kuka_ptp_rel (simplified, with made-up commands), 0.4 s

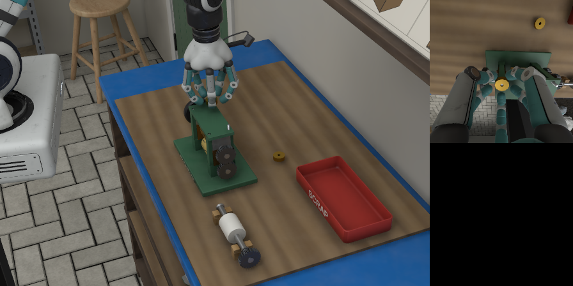R joints -34 34 111 0 35 163, 472 276 156, 0 0 -100, -63 -77 0, 37, tips 0 -26 146, 26 -8 147, 16 21 147, -16 21 147, -25 -8 147. Torso joints 780. Base. Camera 362 -1067 986, 7 81 -58, 99 -12 -6

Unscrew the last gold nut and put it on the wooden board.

PTP_REL {A1 0.02, A2 0.73, A3 -0.27, A4 0.00, A5 -0.47, A6 -0.02}
GRIP(32.3)
SET_thumb({thumb_x 0.0, thumb_y 2.9, thumb_z 0.0})
SET_index({index_x -2.8, index_y 1.3, index_z -0.2})
SET_middle({middle_x -3.0, middle_y -2.8, middle_z 0.0})
SET_ring({ring_x 2.2, ring_y -3.2, ring_z -0.1})
SET_little({little_x 2.8, little_y 1.1, little_z 0.0})
